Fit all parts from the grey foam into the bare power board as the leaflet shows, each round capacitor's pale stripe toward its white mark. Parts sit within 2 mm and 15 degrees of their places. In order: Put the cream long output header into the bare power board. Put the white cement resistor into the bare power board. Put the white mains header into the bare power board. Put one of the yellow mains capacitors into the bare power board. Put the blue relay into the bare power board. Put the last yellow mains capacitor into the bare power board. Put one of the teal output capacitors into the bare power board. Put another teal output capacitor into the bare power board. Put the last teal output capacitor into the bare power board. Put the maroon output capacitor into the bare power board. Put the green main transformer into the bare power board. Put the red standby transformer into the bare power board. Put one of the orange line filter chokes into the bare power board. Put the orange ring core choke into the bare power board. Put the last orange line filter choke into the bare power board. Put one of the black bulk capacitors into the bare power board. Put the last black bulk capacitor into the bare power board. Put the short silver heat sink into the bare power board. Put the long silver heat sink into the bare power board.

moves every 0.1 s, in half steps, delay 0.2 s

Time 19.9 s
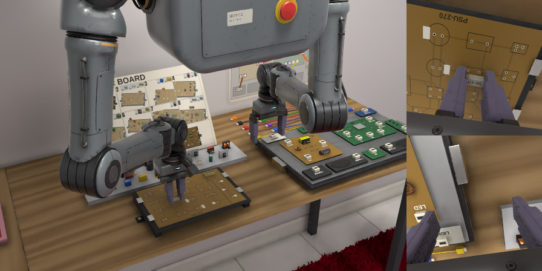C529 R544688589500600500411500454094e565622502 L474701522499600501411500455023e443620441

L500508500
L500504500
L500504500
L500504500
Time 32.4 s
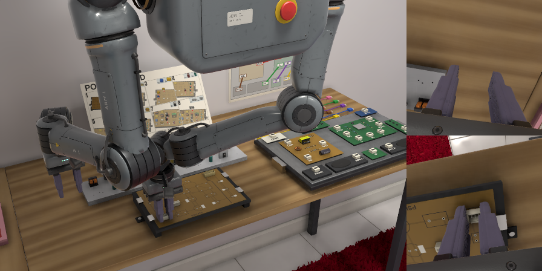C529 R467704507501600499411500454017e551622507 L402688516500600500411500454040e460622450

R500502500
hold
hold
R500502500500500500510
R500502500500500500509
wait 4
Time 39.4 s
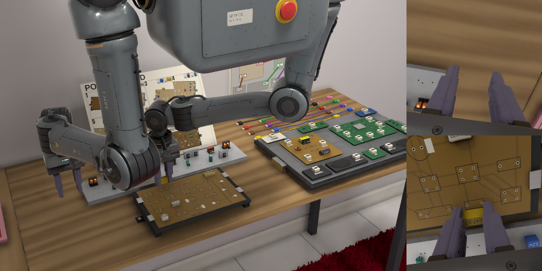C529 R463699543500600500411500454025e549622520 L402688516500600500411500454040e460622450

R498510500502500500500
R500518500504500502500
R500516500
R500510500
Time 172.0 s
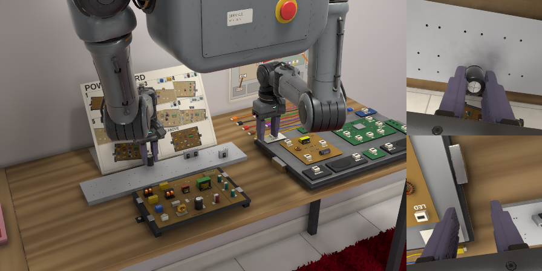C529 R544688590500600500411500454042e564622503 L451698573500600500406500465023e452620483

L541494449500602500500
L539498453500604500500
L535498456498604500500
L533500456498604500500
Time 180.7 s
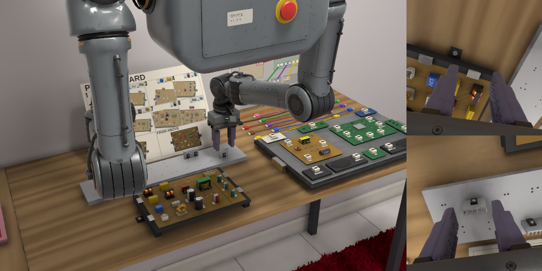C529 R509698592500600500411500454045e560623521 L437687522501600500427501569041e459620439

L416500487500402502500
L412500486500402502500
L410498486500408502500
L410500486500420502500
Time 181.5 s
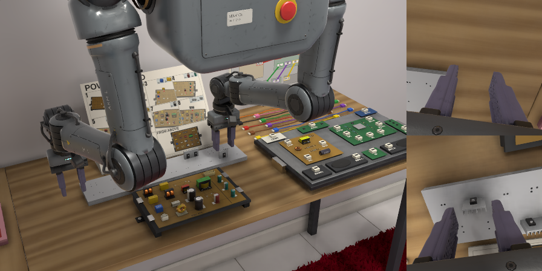C529 R509698592500600500411500454045e561623521 L403688516501600500411501455041e462622449

hold
hold
R500520500
R500538498
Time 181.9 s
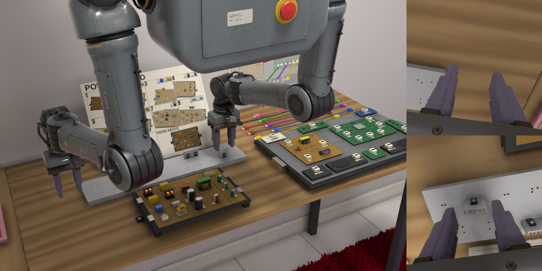C529 R509698592500600500411500454045e561623521 L402688516500600500411500454041e461622449

R500536498e504498516
R500522500
R500510500
R500504498
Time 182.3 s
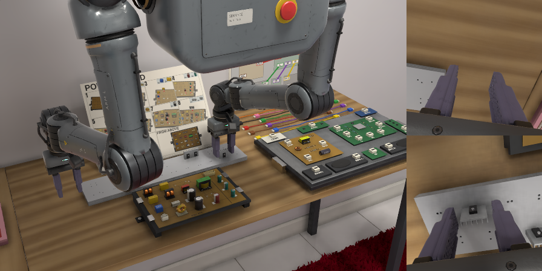C529 R509705592500600500411500454045e561623524 L402688516500600500411500454041e461622449

hold
R500500500500500500460
R500500502500500500460
R500500500500500500460
hold
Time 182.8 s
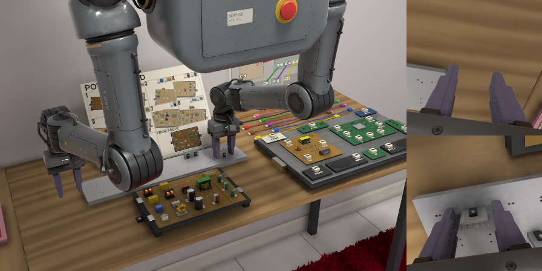C529 R509706592500600500411500454045e561623524 L402688516500600500411500454041e461622449

R500500500500500500466
hold
hold
hold
hold
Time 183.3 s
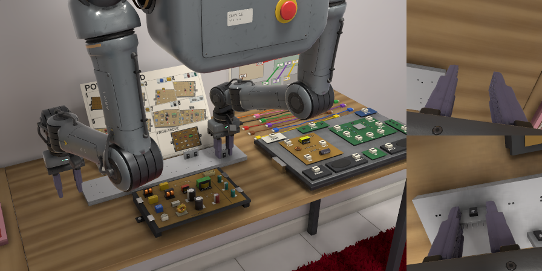C529 R509706592500600500411500454031e561623524 L402688516500600500411500454041e461622449

hold
R500486500
R500470498
R498450486
R495436470
R490450443
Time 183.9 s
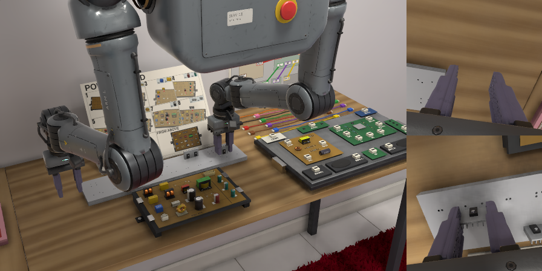C529 R509699591500600500411500454031e562623521 L402688516500600500411500454041e461622449

R485474417
R483490401
R483498401
R483500403
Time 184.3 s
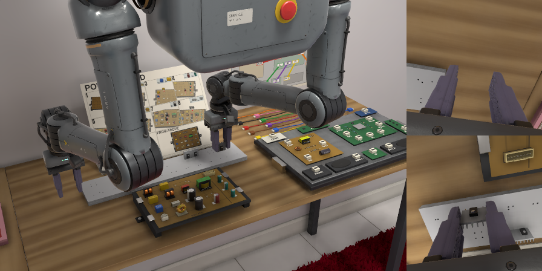C529 R506692577500600500411500454031e566623513 L402688516500600500411500454041e461622449

R483500401
R481500401
R481502403
R484506409
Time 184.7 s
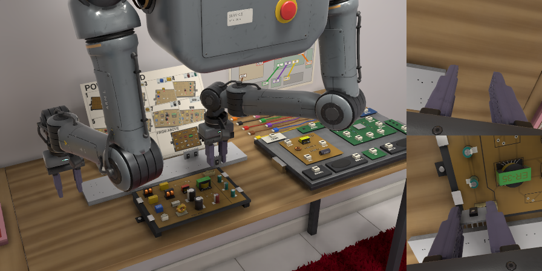C529 R502692553500600500411500454031e578621507 L402688516500600500411500454041e461622449

R487512417
R490520447
R495528476
R497520494
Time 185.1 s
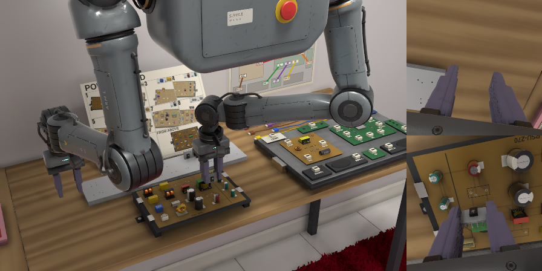C529 R499695536500600500411500454031e583620510 L402688516500600500411500454041e461622449

hold
hold
hold
hold
R500508500
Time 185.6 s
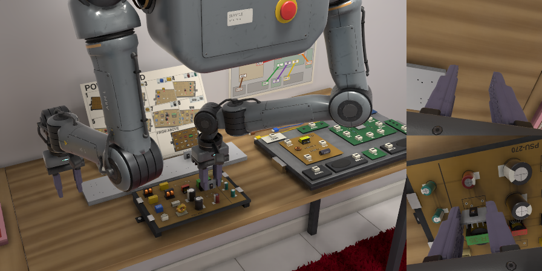C529 R498697535500600500411500454031e582620509 L402688516500600500411500454041e461622449

R500516498
R500516498
R500512500
R500508500
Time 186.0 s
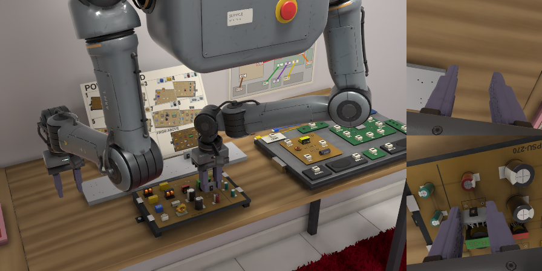C529 R498700535500600500411500454031e582620510 L402688516500600500411500454041e461622449

R500506500
R500504500
hold
R500502500
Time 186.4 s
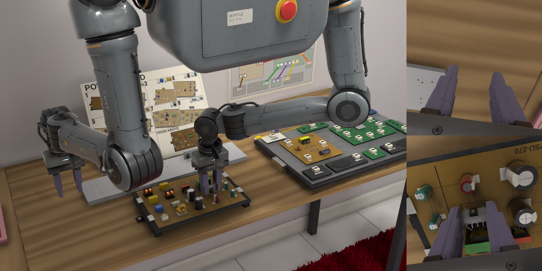C529 R498701535500600500411500454031e581620510 L402688516500600500411500454041e461622449

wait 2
R498500500
R500500502
R502500502
R502502500
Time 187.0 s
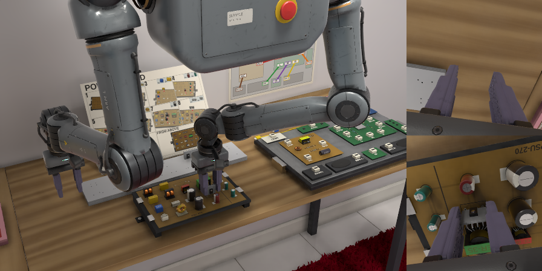C529 R498702535500600500411500454031e581620510 L402688516500600500411500454041e461622449

R500504498
R500504498
R500504500
hold
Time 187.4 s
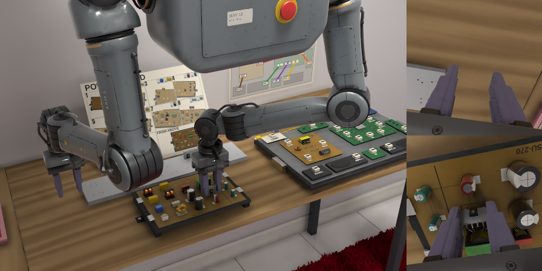C529 R498702535500600500411500454031e581620510 L402688516500600500411500454041e461622449

hold
hold
R500500500500500500517
hold
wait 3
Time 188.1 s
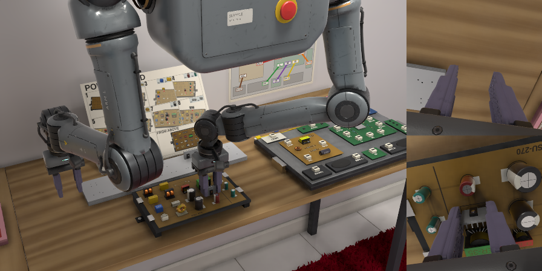C529 R498702535500600500411500454031e581620510 L402688516500600500411500454041e461622449

hold
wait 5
R500496500
R500488500
R500478500
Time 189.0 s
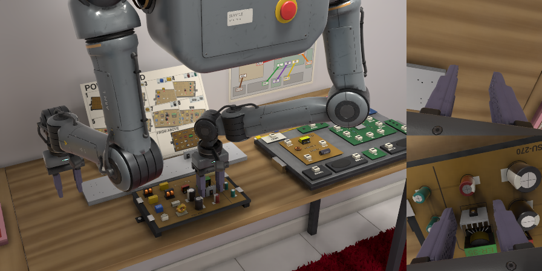C529 R498702535500600500411500454048e581620510 L402688516500600500411500454041e461622449

R497466512500500500516
R490456535
R481462562
R475480581
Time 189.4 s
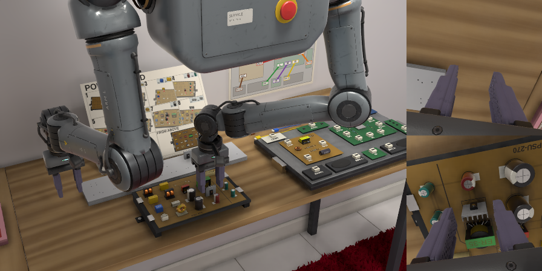C529 R498698536500600500411500454048e582620509 L402688516500600500411500454041e461622449

R474494589
R472500594
R472500596
R472498596
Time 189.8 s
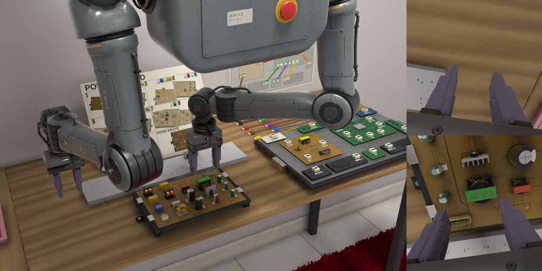C529 R493692555500600500411500454064e569623512 L402688516500600500411500454041e461622449

R474500593
R474500593
R474504589
R475512583
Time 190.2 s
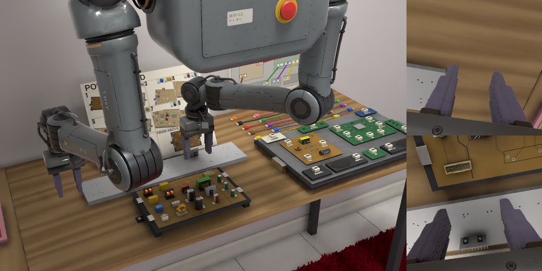C529 R487693576500600499411500454064e555623522 L402688516500600500411500454041e461622449

R481522564
R490528535
R498524514
hold
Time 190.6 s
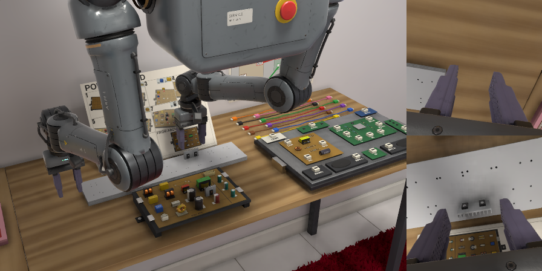C529 R482695591500600499411500454064e547620531 L402688516499600500411500454041e461622449

hold
R500500500
hold
R500510500
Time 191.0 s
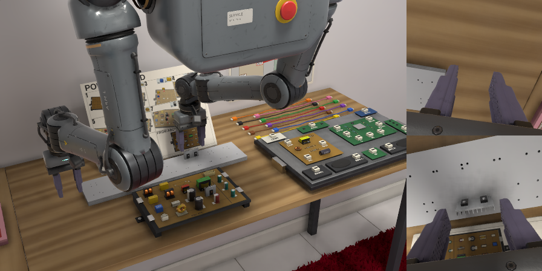C529 R482698593500600500411500454064e546620533 L402688516500600500411500454041e461622449

R498530500
R498536500
R500528500
R500518500
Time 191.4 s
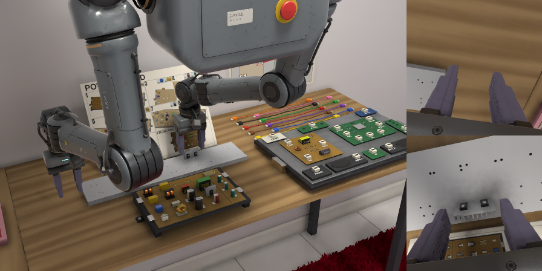C529 R482703593500600500411500454064e545619534 L402688516500600500411500454041e461622449

hold
hold
R500500500500500500460
R502500500500500498460
R500500500500500500460
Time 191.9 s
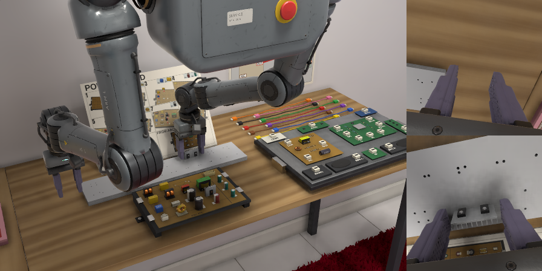C529 R482706593500600500411500454064e544619536 L402688516500600500411500454041e461622449

hold
R500500500
R500500500500500500460
R500500500500500500490
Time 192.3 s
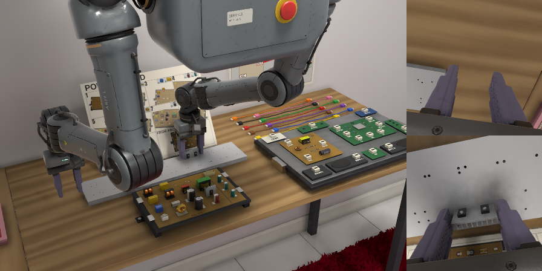C529 R482706593500600500411500454052e544619536 L402688516500600500411500454041e461622449

R500500500500500500490
R500500500500500500490
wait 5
R500486500
R499474494
R496478466
R493486432
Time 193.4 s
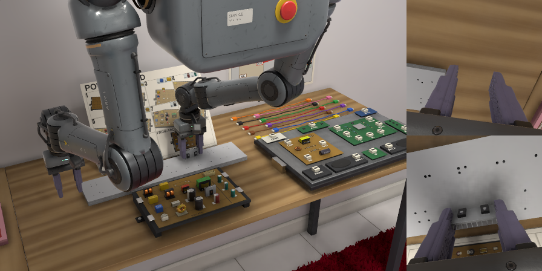C529 R482704593500600500411500454051e545619534 L402688516500600500411500454041e461622449

R490490413
R490490407
R488488407
R490488407
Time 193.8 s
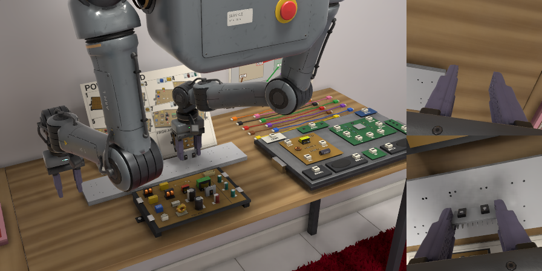C529 R480701578500600500411500454051e551622525 L402688516500600500411500454041e461622449

R490490411
R491492418
R491492439
R496496460
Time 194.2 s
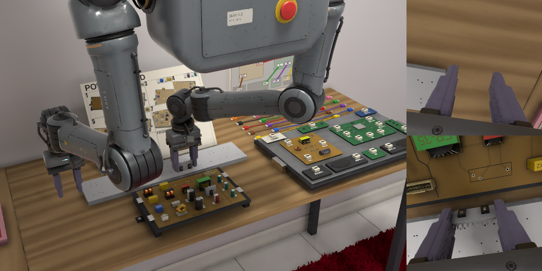C529 R478698560500600500411500454051e556623519 L402688516500600500411500454041e461622449

R498498482
R499498494
hold
hold
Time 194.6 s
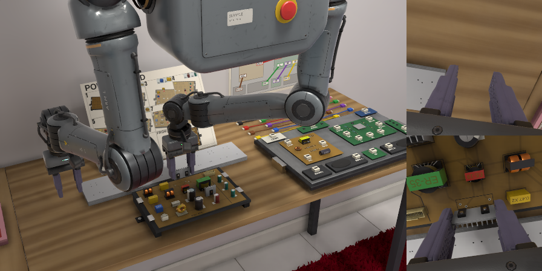C529 R476697550500600500411500454051e558623517 L402688516500600500411500454041e461622449

R498510500
R498518500
R498514500
R500508502
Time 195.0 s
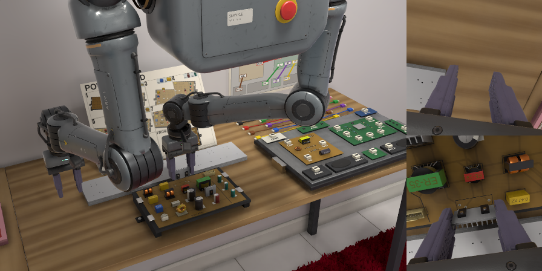C529 R476699550500600500411500454051e558623517 L402688516500600500411500454041e461622449

R500508502
R500506500
R500504500
hold
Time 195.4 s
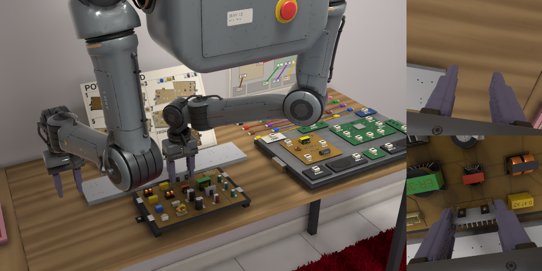C529 R476701550500600500411500454051e557623517 L402688516500600500411500454041e461622449

R502502500
hold
R500500498
R498500500
hold
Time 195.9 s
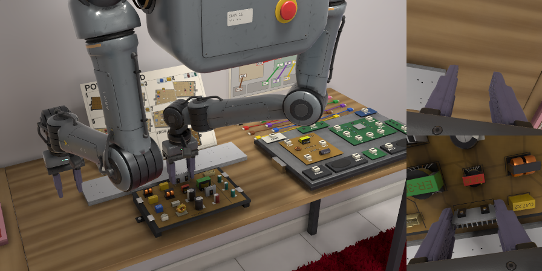C529 R476701550500600500411500454051e557623517 L402688516500600500411500454041e461622449

R500502502
hold
R500502498
R500504498
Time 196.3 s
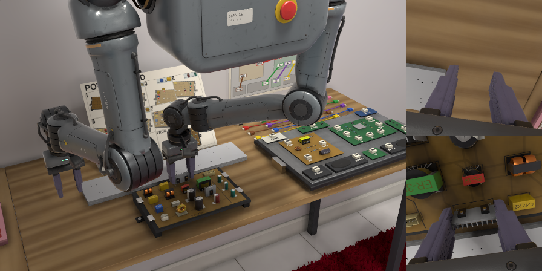C529 R476702550500600500411500454051e557623517 L402688516500600500411500454041e461622449

R500506500
hold
hold
hold
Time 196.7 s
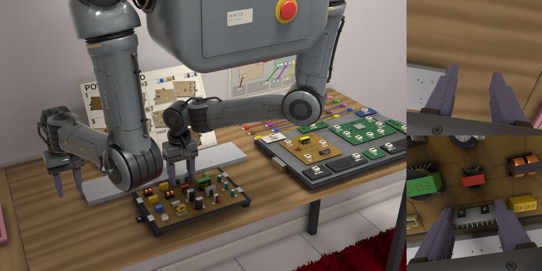C529 R476702550500600500411500454051e557623517 L402688516500600500411500454041e461622449

R500500500500500500511
hold
hold
hold
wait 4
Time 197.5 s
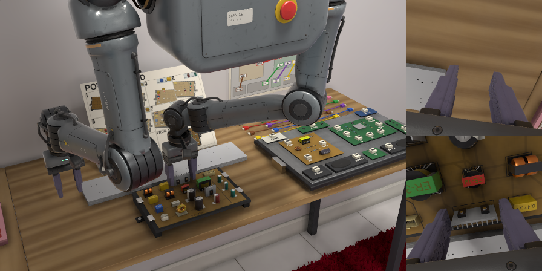C529 R476702550500600500411500454062e557623517 L402688516500600500411500454041e461622449

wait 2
R500498500
R500496500
R500488500
R500478500
R505462487500500500532
R512446466
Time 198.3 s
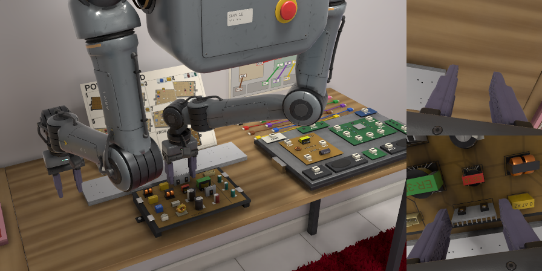C529 R476700550500600500411500454062e557623517 L402688516500600500411500454041e461622449

R518436448
R523432439
R525430433
R525428431500500498500
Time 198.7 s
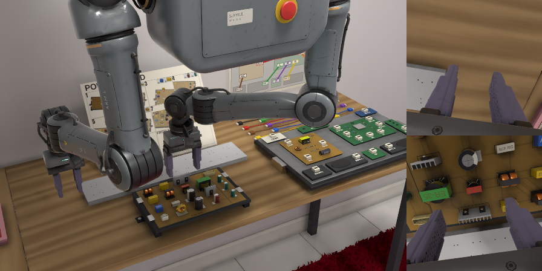C529 R480686540500600500411500454091e566623515 L402688516500600500411500454041e461622449

R525428431e533496510
R523428433
R523430433
R523432435
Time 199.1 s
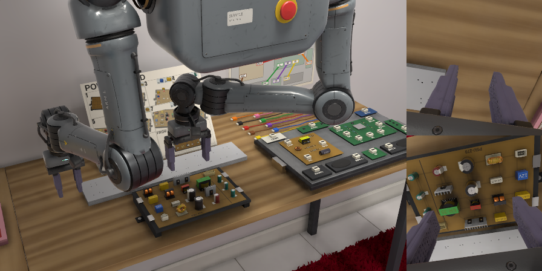C529 R485670525500600500411500454094e575622518 L402688516500600500411500454041e461622449

R520444445
R514460460
R508476477
hold
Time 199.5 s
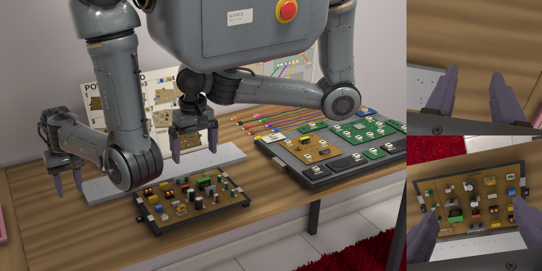C529 R489658513500600500411500454094e577621521 L402688516500600500411500454041e461622449

hold
R500500500
hold
hold
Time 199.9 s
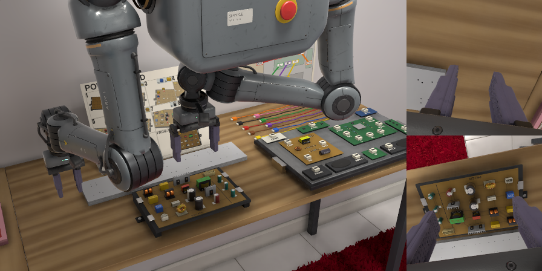C529 R489656512500600500411500454094e577621521 L402688516500600500411500454041e461622449

hold
hold
hold
hold
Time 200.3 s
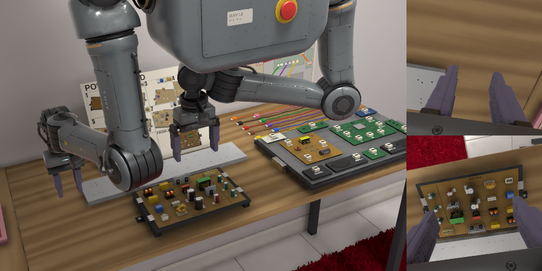C529 R489656512500600500411500454094e577621521 L402688516500600500411500454041e461622449

hold
hold
hold
hold
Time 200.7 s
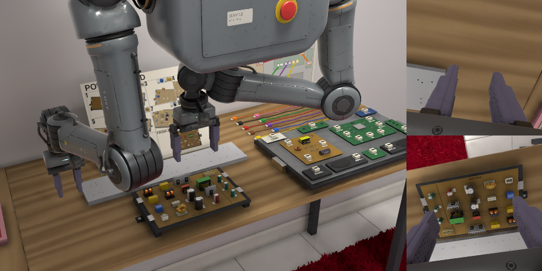C529 R489656512500600500411500454094e577621521 L402688516500600500411500454041e461622449

done
